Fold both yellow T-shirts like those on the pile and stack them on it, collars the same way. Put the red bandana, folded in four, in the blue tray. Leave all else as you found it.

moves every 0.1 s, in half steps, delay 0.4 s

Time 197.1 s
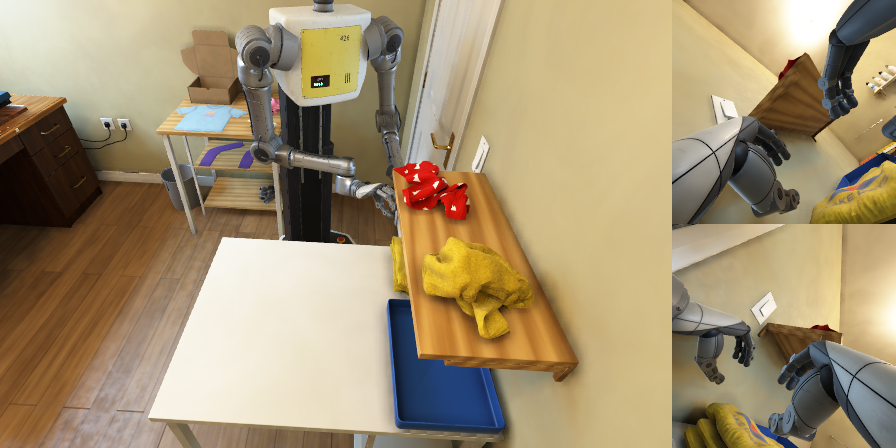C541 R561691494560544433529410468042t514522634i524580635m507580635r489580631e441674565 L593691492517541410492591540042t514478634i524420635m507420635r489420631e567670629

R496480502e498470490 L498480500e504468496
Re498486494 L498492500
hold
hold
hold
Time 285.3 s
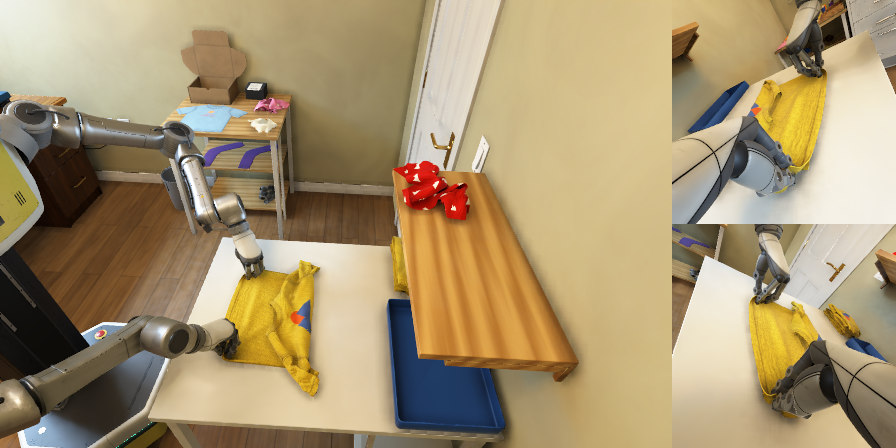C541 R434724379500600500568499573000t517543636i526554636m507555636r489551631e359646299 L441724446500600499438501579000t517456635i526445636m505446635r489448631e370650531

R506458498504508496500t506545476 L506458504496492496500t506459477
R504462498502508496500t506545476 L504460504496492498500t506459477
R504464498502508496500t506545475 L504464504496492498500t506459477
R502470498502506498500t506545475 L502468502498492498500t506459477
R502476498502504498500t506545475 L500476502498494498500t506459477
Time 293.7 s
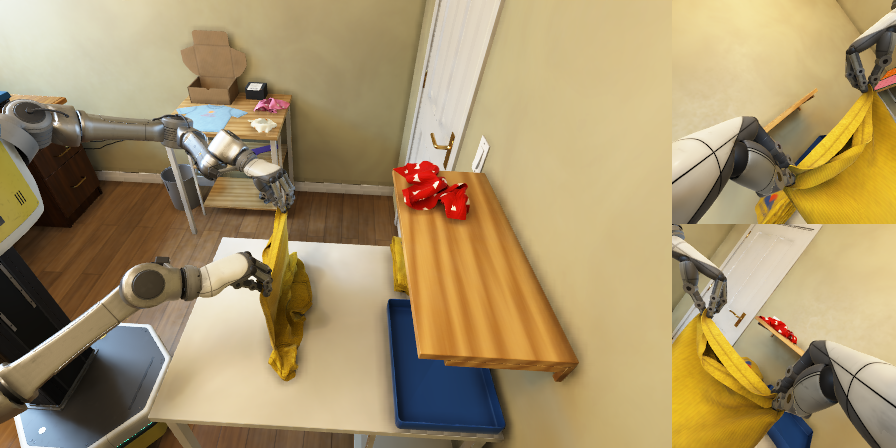C541 R467653377548585524576447538000t517543636i526554636m509556636r489551631e359640297 L472653445545585472428553545000t517456634i526445636m505446635r489448632e371643533

R542446498507508484500t506545475e526506537 L542446500493492484500t505461478
R542450498505508484500t506545475 L542450498493492486500t505461478
R542454500505506484500t506545475 L542454498495494486500t505461478
R542454500505506486500t506545475 L542454498495494486500t505461478
R540456498505506486500t506545475 L538458500495494486500t505461478
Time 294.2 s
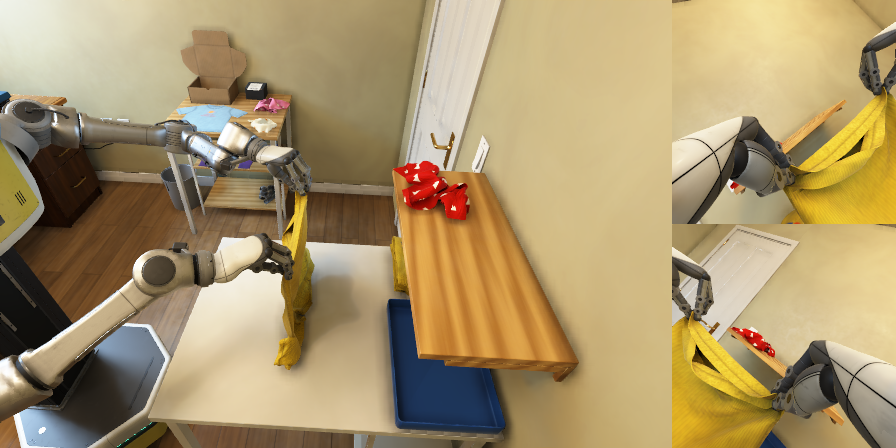C541 R480638376561576525570435528000t517543636i526554636m509556636r489551631e365641304 L485638444558575470433566535000t518455634i526445636m505446635r489448632e376644525

R536460498505506486500t506545475 L536460498495494488500t505461478
R534464500505506486500t506545475 L534462500495494488500t505461478
R532466499503506488500t506545475 L532466497496494490500t505461478
R528470499502506490500t506545475 L528470499496494490500t505461478
R526472499502504492500t506545475 L526472499496496490500t505461478
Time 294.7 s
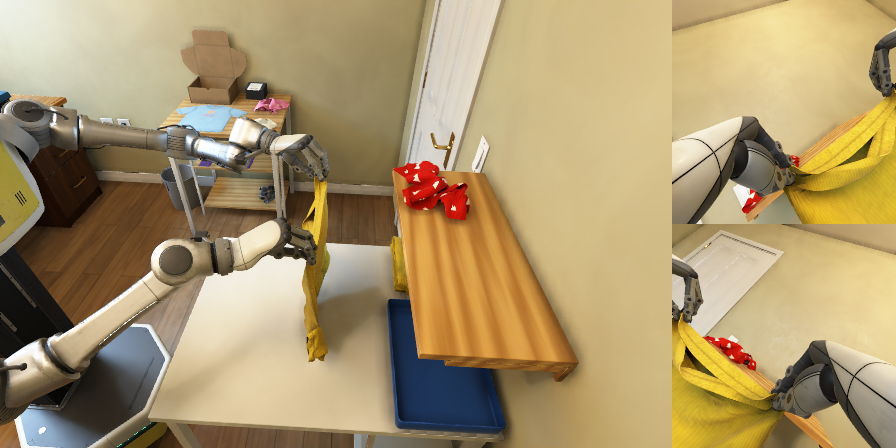C541 R494625376572566524562425521000t517543636i526554636m509556636r489551631e371641313 L498625444569565470440576527000t518455634i526445636m505446635r489448632e382644515

R522476499502504492500t506545475 L522478499496496492500t505461478
R518478501502504492500t506545475 L518478499496496494500t505461478
R512486501502502494500t506545475 L512484501t505461478
R504490500t506545475 Lt505461478
Rt506545475 L498496500500500498500t505461478
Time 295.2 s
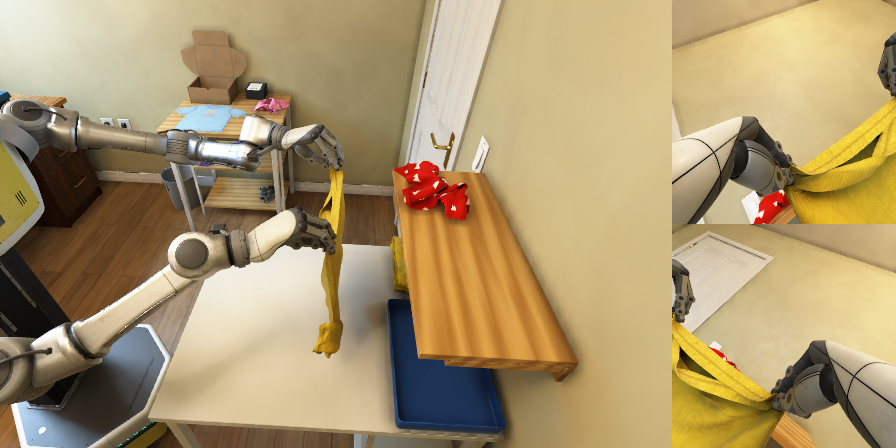C541 R503617375578559522556419517000t517543636i526554636m509556636r489551631e376641322 L507617444576558470446581521000t518455634i526445636m505446635r489448632e385643506

Rt506545475 Lt505461478
Rt506545475 L496498500t505461478
Rt506545475 Lt505461478
Rt506545475 Lt505461478
Rt506545475 L496500500t505461478
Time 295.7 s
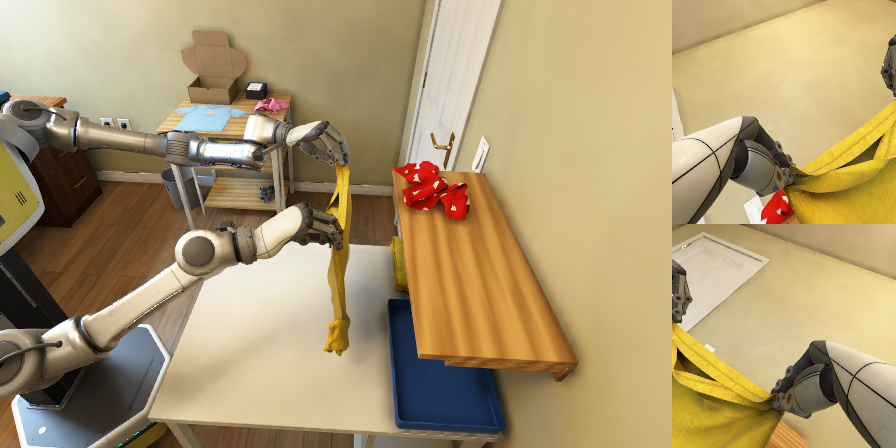C541 R505615375580556522554417515000t517543636i526554636m509556636r489551631e378641326 L510614443577556470448583520000t518455634i526445636m505446635r489448632e387642502

R496498500t506545475 Lt505461478
Rt506545475 Lt505461478
Rt506545475 Lt505461478
Rt506545475 Lt505461478
Rt506545475 Lt505461478
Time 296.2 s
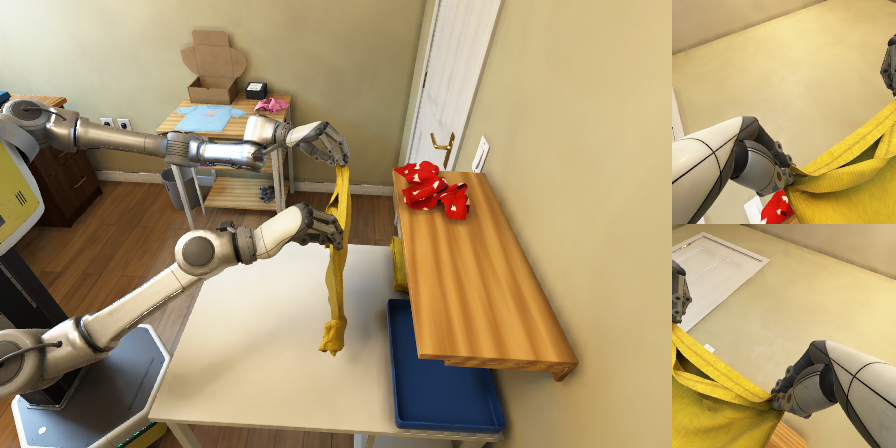C541 R505615375580556522554417515000t517543636i526554636m509556636r489551631e378641326 L510615443577556471448583520000t518455634i526445636m505446635r489448632e387643501

Rt506545475 Lt505461478
Rt506545475 Lt505461478
Rt506545475 Lt505461478
Rt506545475 Lt505461478
Rt506545475 Lt505461478
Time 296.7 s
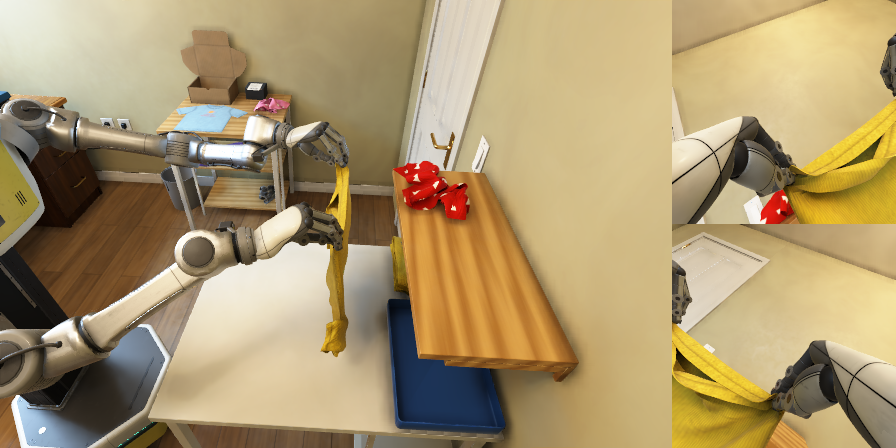C541 R505615375580556522554417515000t517543636i526554636m509556636r489551631e378641326 L510615443577556471448583520000t518455634i526445636m505446635r489448632e387643501

Rt506545475 Lt505461478
Rt506545475 Lt505461478
Rt506545475 Lt505461478
Rt506545475 Lt505461478
Rt506545475 Lt505461478
Rt506545475 Lt505461478
Rt506545475 Lt505461478
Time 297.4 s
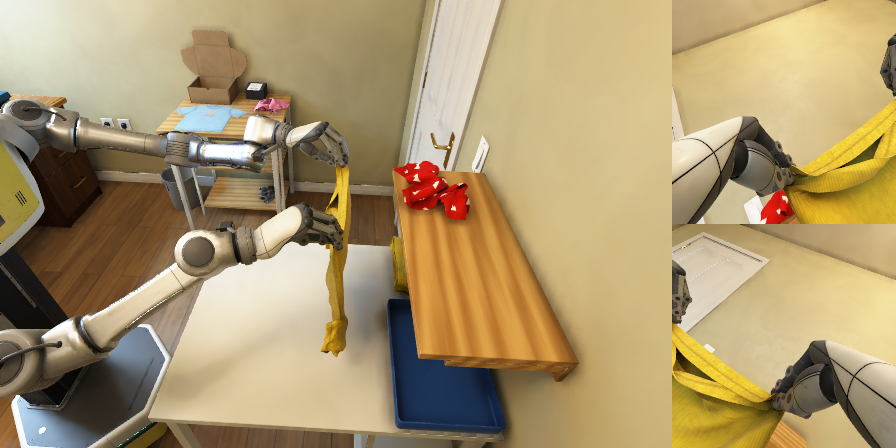C541 R505615375580556522554417515000t517543636i526554636m509556636r489551631e378641326 L510615443577556471448583520000t518455634i526445636m505446635r489448632e387643501

Rt506545475 Lt505461478
R502498500t506545475 L500500500t505461478
R510502500500500502500t506545475 L508502500502500502500t505461478
R518506501500500504500t506545475 L518506499502500504500t505461478
R522508499498502506500t506545475 L522508499502500506500t505461478
R522512499498502508500t506545475 L522512499504500508500t505461478
R520514499498500508500t506545475 L518514499504500508500t505461478
R514516501498500508500t506545475 L512516499504500508500t505461478
R508518500498500508500t506545475 L506520498504500510500t505461478
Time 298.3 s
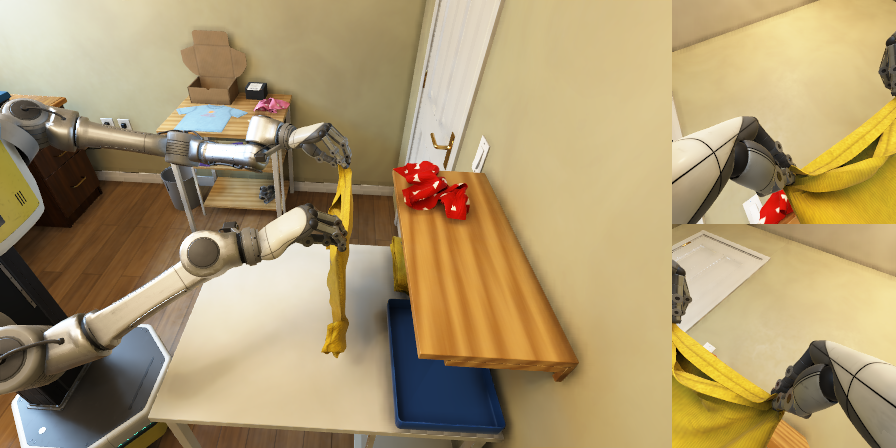C541 R507615375579557522555418515000t517543636i526554636m509556636r489551631e379640327 L511616443577557471447582520000t518455634i526445636m505446635r489448632e388641500

R498524500498500510500t506545475 L498524502504500510500t505461478
R488532499498498510500t506545475 L488530501504502510500t505461478
R482536501497496512500t506545475 L480536501504504510500t505461478e497494518
R476538501495496512500t506545475 L474538501506504510500t505461478
R472540501495496512500t506545475 L472540503506504510500t505461478
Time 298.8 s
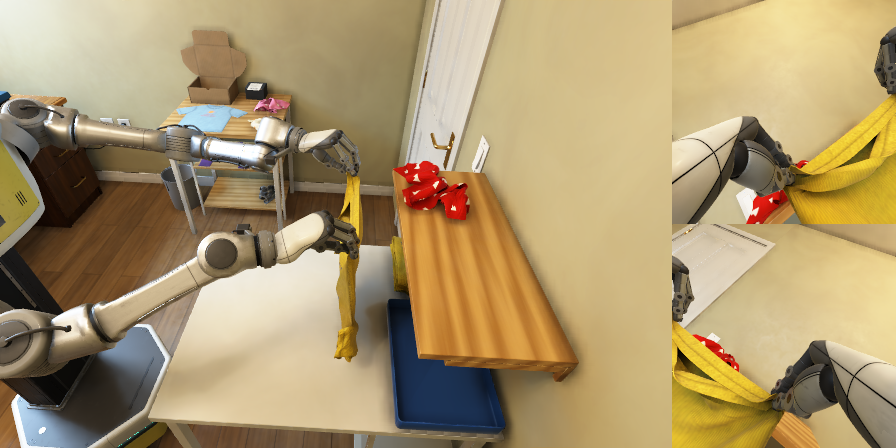C541 R513620375575563521560422517000t517543636i526554636m509556636r489551631e381634330 L517621443572563472441578523000t518455634i526445636m505446635r489448632e390635498

R470542501497496512500t506545475e489498475 L470542501505504512500t505461478
R472542501497496512500t506545475 L470542501503506512500t505461478
R470540501496496510500t506545475 L470542499504506510500t505461478
R468542503496494510500t506545475 L468542501506504510500t505461478
R464544502495494512500t506545475 L464542500505504512500t505461478
